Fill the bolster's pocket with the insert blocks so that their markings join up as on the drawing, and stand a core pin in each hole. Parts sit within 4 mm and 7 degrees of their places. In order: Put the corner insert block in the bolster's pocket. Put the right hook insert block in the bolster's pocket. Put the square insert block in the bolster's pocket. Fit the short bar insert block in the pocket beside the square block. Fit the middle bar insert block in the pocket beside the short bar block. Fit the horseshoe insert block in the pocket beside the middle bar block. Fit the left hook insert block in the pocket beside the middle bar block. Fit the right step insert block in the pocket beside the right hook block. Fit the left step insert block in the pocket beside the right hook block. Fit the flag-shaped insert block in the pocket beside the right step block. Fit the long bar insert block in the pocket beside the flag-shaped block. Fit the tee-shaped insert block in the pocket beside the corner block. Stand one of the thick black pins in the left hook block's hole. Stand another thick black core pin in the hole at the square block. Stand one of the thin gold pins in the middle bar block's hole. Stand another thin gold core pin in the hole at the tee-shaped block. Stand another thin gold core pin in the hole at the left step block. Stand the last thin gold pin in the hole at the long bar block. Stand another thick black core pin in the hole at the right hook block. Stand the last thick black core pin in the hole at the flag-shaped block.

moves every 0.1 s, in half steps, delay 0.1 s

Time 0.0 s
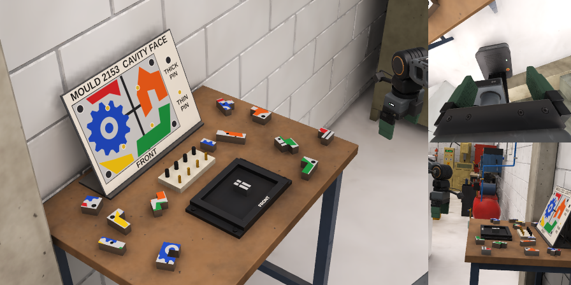C538 R616750585500600499578500563094e642687506

hold
B503500504
B511500516
B522501532
B533501548
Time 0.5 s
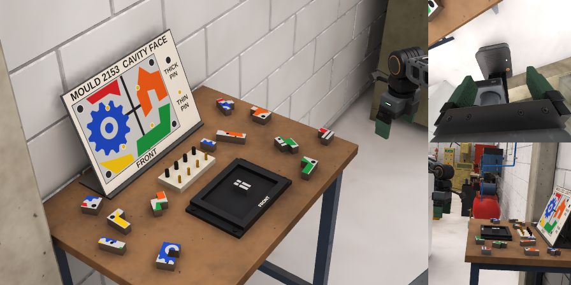C538 R609749587500600499575500566094e638687509

R496500500 B541502559
B547503568
B552504575
B552504573
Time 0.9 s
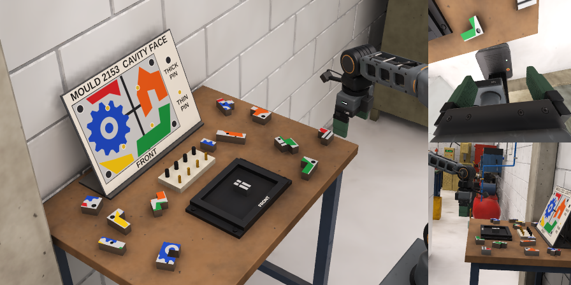C538 R576750589500600499561500579094e620687518

R500500498 B551503570
B546503563
B540502554
B530501543
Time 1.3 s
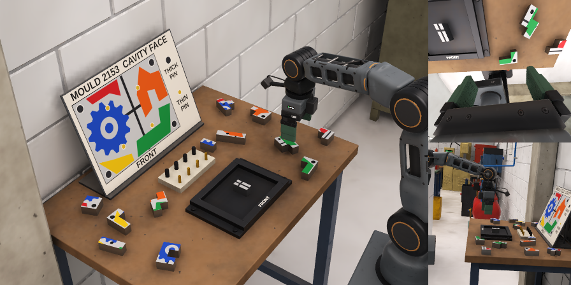C538 R542750585501600499545500589094e600687524

R504498502 B520501526
B510500511
B511500491
B523500471
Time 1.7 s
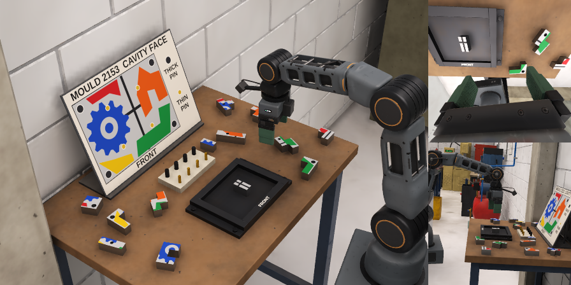C538 R534749585500600500541500591094e593687526

R498502504 B538499453
B547498442
B548497440
B542498449
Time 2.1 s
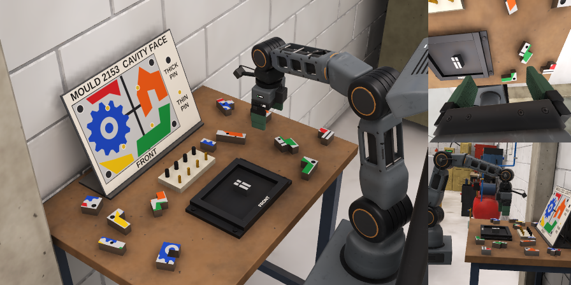C538 R530750606500600500554500584094e580687538

B529499466
B513500487
R502498496
hold
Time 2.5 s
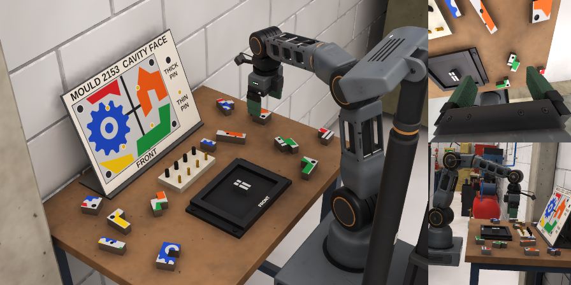C538 R530750614500600499560500580094e575687544

hold
hold
hold
hold
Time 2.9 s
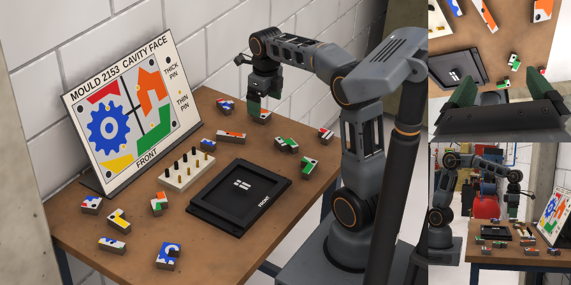C538 R530750614500600499559500581094e575687544

hold
R504500502500506500500
R512500503500516500464
R533506508500536500500
R553514514500556500500
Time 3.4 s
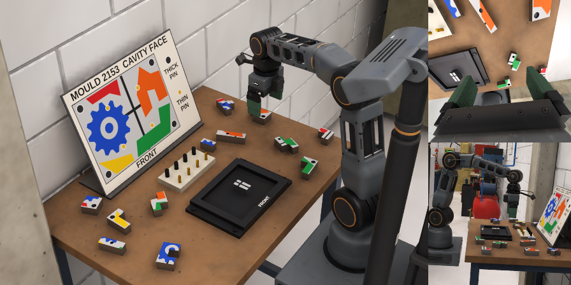C538 R531750614500600499563500577094e576687543

R576534521500574500500
R590554524500584500500
R598572526500586500500
R602586527502588500500
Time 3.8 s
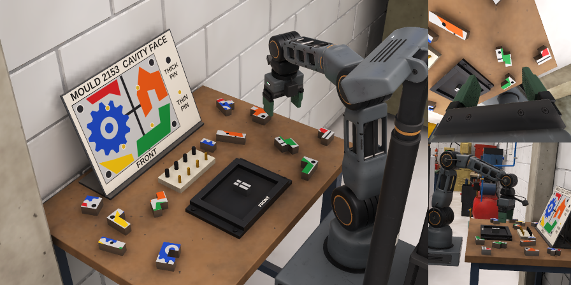C538 R548758619500600499595501531071e579686543

R602588529502588498500
R598580528500586498500
R586560524500580500500
R567540518502568500500
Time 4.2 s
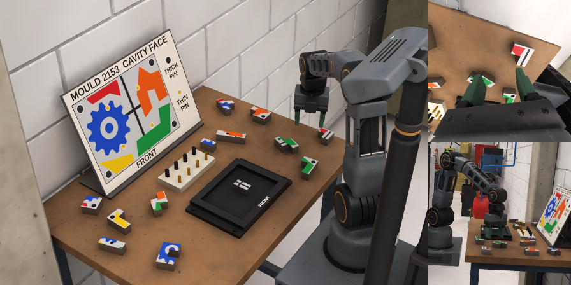C538 R568775624500600499595500469058e581687550

R543520511502546498500
R520508505500524498500
R506502502500510500500
hold
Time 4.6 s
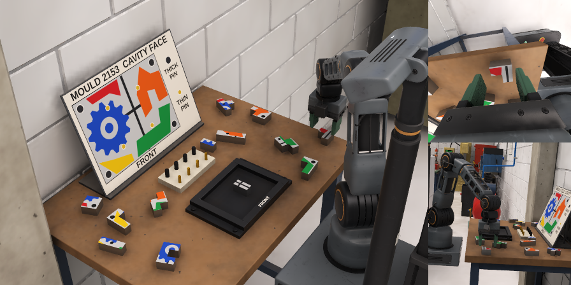C538 R576779626500600500582500443058e582688552

hold
hold
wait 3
R502506500
R502514500500502500500
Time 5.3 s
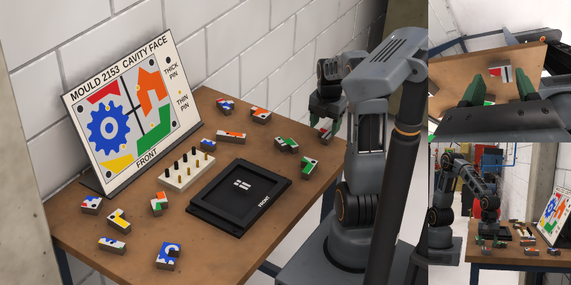C538 R576779626500600500582500442058e582688552

R502518500
R502520500
R502518500
R502516500500500500492
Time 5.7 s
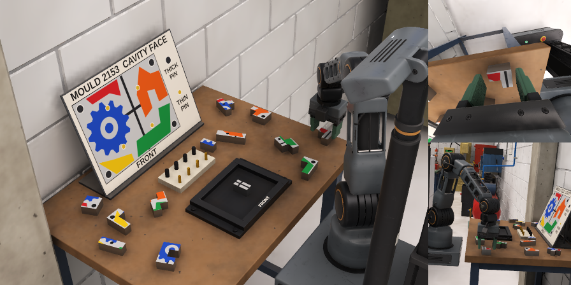C538 R576783626500600500581500442058e582688553

R502512500
R502508500
hold
hold
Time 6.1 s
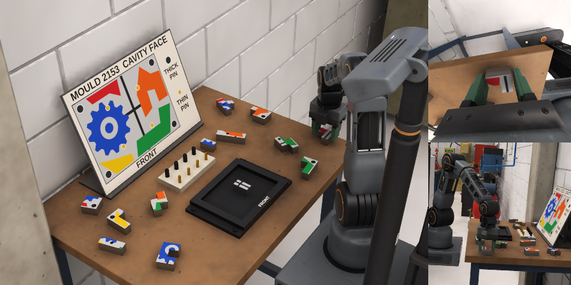C538 R577785626500600500581500442050e582689555

R500500498500500498482
hold
hold
R500500500
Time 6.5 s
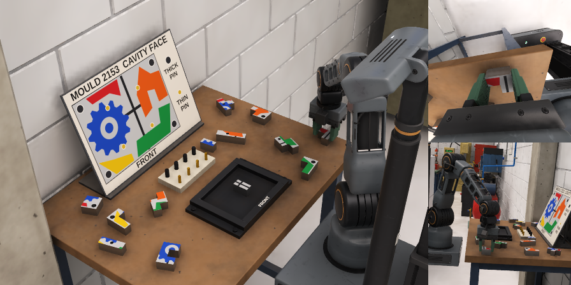C538 R577785626501600500581499442043e582689555

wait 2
R500494500
R500484500
R498462500
R496446496500496500500
R483448487502486500500
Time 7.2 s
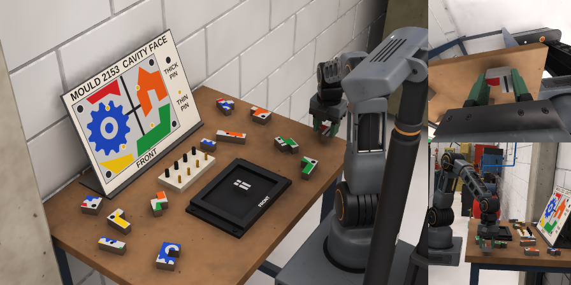C538 R577780626501600500581499442043e582688553

R464460474500474500500
R439478456500460500500
R418490441500450500500
R405498430500444502500
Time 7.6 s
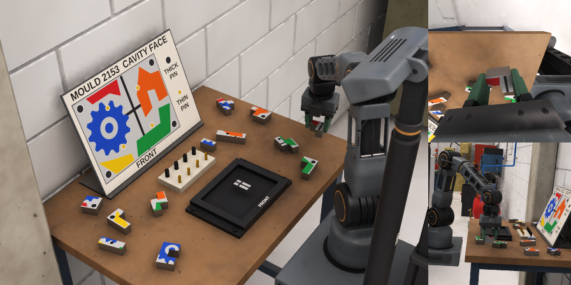C538 R565774617501600501594499466043e581686542

R399498427498442502500
R395500425498442500500
R395500423498442500500
R395500423500442502500
